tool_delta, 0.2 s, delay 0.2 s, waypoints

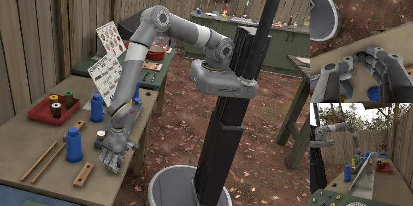R -80 785 836, -1 100 0, -56 0 -83, 21, tips 0 -23 175, 30 20 177, 0 22 178, -30 19 177. Base. Camera 813, 6 48 87, 99 -12 0

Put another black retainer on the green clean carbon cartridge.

R494492430500501500484t500504499i500498500m500494499r500497500 B499500500
